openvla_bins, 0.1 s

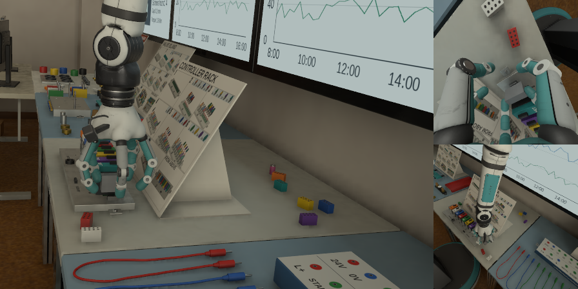R -189 69 975, -7 95 29, -33 -30 89, 75, tips 0 -45 146, 42 -14 147, 28 36 147, -28 36 146, -42 -14 147. Base. Camera 1160, 9 -97 -24

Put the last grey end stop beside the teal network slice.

128 130 128 124 128 128 96 128 128 128 128 128 128 128 128 128 128 128 128 128 128 128 128 128 128
